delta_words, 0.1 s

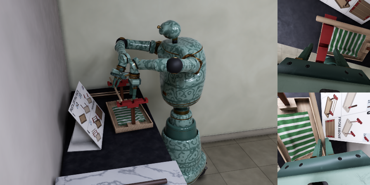R -197 759 1800, -37 89 -28, -87 -43 -23, 12. L -66 747 1622, -12 99 -4, -26 0 97, 68. Base. Camera 1002, -1 41 91, 100 3 0

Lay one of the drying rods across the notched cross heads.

R left 2 down 20 near 1 tipaway 0 close 12 L right 0 B500500500
